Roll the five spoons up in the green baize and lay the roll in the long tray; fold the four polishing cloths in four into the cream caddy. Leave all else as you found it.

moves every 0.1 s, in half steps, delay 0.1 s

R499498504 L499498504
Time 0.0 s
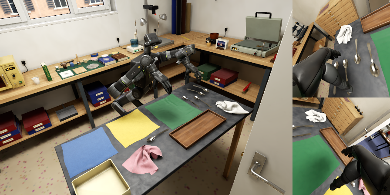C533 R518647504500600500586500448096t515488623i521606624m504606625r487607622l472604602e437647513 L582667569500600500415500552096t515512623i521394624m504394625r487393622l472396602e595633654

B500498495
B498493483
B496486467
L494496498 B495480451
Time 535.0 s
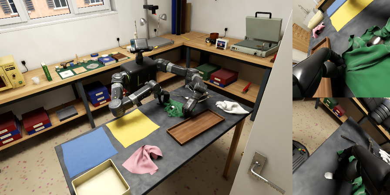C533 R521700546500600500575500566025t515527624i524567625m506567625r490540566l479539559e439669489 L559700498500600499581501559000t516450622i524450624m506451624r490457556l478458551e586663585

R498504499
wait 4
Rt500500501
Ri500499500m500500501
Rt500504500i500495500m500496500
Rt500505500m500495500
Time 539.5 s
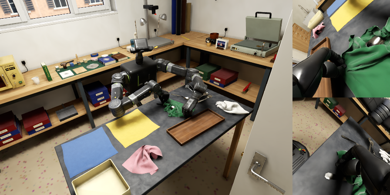C533 R520700546500600500576500566000t515546623i524547625m506546625r490542557l478542552e439668489 L559700498500600499581501559000t516450622i524450624m506451624r490457556l478458551e586663585

R499488504t500497501i499503501m500504501r500500501l501499501
R498486506r500498504l501498504
R498486506r500498506l501498506
R498488506t501506497i499497498m500498498r500499504l500499504
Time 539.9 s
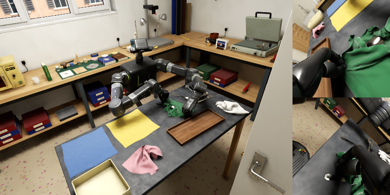C533 R520697547500600500575500566000t515544624i524550626m506549625r490542558l478541552e439667489 L559700498500600499581501559000t516450622i524450624m506451624r490457556l478458551e586663585

R499490504r500501498l500501498
R499490504t501503498i500498499m500499499r500500497l501501498
Rm499500500r500500498l500501498
R499494502500498500500r500500501
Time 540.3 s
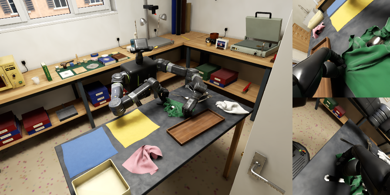C533 R520695548500600500576500566000t516544623i524551625m506549625r490542559l479540554e440666489 L559700498500600499581501559000t516450622i524450624m506451624r490457556l478458551e586663585

Rl500500501
hold
hold
R498498499500498500500
R497494497500496500500
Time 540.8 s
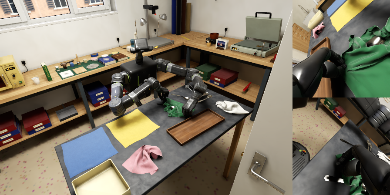C533 R520695548500600500575500566000t516544623i525551626m505550625r490542560l479540555e440666489 L559700498500600499581501559000t516450622i524450624m506451624r490457556l478458551e586663585

R492490493500492500500t500502499i499499499
R488486487500486500500
R483482483500482500500
R481480482500480500500
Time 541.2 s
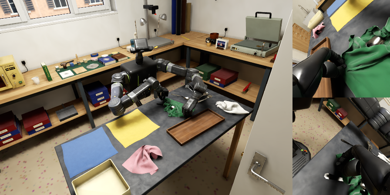C533 R518693546500600500571500570000t515544623i524551625m505550625r490542560l479540555e439666489 L559700498500600499581501559000t516450622i524450624m506451624r490457556l478458551e586663585

R482480485500480500500
R484482485500482500500i500498500e492490499
R489486489500486500500
R492490493
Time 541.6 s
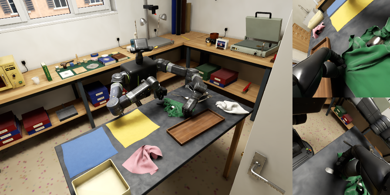C533 R515690543500600500561500579000t515544623i524551625m505550625r490542560l479540555e437665489 L559700498500600499581501559000t516450622i524450624m506451624r490457556l478458551e586663585

R497496497499496502500
hold
hold
hold
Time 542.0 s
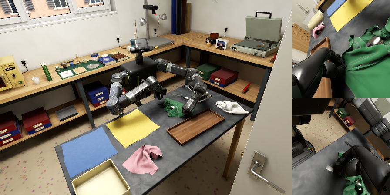C533 R514689542500600500558500581000t515544623i525551626m505550625r490542560l479540555e436664489 L559700498500600499581501559000t516450622i524450624m506451624r490457556l478458551e586663585

Rt501500500i500502501
Rt500490502i502513503m499495493r500500501
Rt499469504i498534503m499489475r500500502l500500501
Rt498455502i496545499m500492459l500499502
Rt500456499i491541496m501499462r499500502l500499504
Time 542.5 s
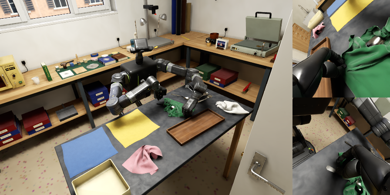C533 R514689542500600500558500581014t515527626i525570629m505540609r490542561l478540555e436664489 L559700498500600499581501559000t516450622i524450624m506451624r490457556l478458551e586663585

Rt501469496i493526495r499500502
Ri495514495m501503492
Rt500493498i497507498m500502496r500500502l501500501
Rm500502496l501500501
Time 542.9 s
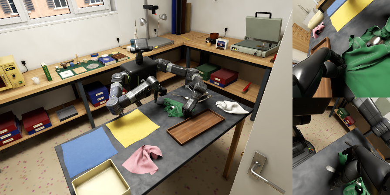C533 R514689542500600500558500581069t516489623i517603625m506542578r490542564l478539559e436664489 L559700498500600499581501559000t516450622i524450624m506451624r490457556l478458551e586663585

Rt499506501i498494501m501501497r500499502
R500502500t499512501i499487501
R500504500t500512501i500483497r500499501
R498510499t500511500i500487494
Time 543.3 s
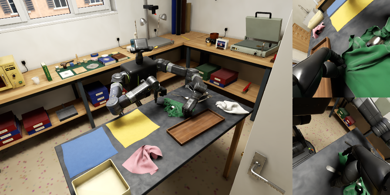C533 R514689542500600500558500581059t515496624i515595625m506544574r490541566l479539560e436664489 L559700498500600499581501559000t516450622i524450624m506451624r490457556l478458551e586663585

R498512499t500510494i500489486
R498516499t500512487i501489486
R498518499t501512483i502490489
R498518499t501509487i502490495
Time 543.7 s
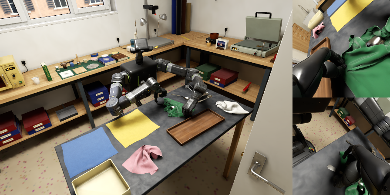C533 R513692542500600500558500581035t515511616i516578610m507544574r490540566l479539560e436665489 L559700498500600499581501559000t516450622i524450624m506451624r490457556l478458551e586663585

R498516499t501511493i501492499
R499514497t501510498i500495500
R498512499t500502499i500497499
R500508500t500505498i501492497m500500498r500500498l500500498
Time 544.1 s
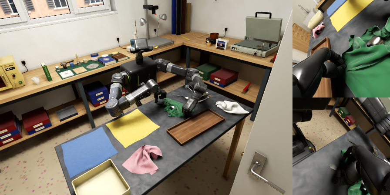C533 R513695541499600500558500581019t517523607i517569608m507544574r490540566l479539560e435667489 L559700498500600499581501559000t516450622i524450624m506451624r490457556l478458551e586663585

R500504500t500499500i500499500m499500500r501500500l500499500
Rt501501500l500500501
Rt500501500i500500501m500500501r500500501l500500501
Rt500508498i501493497m500500498r499500498l500501498
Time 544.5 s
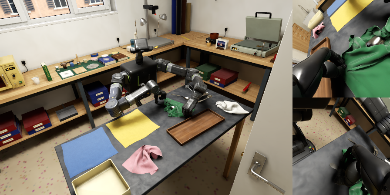C533 R513696541500600500558500581017t517523606i517567607m506544574r491540566l479539560e434668489 L559700498500600499581501559000t516450622i524450624m506451624r490457556l478458551e586663585

Rt500501500i500499500m501500500r499500500l500500499
Rt500500501i499503501m500500501l501500500
Rl500500501
hold
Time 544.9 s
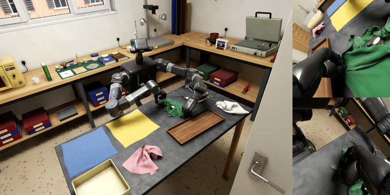C533 R513696541500600500558500581014t517526606i517566607m506544574r490540565l479539559e434668489 L559700498500600499581501559000t516450622i524450624m506451624r490457556l478458551e586663585

Ri500501500
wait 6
R499502502
R499504502
R500508500
R502510501
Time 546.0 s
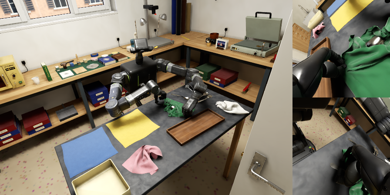C533 R513697541500600500558500581015t517526607i517568608m506544574r490540566l478539559e434669489 L559700498500600499581501559000t516450622i524450624m506451624r490457556l478458551e586663585

R502512501
R500512500
R500512500
R500512500
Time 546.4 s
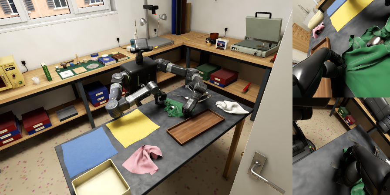C533 R513699541500600500558500581015t517526607i517568608m506544574r490540566l478539559e434670489 L559700498500600499581501559000t516450622i524450624m506451624r490457556l478458551e586663585

R501510503
R500510500
R500512500
R500512500
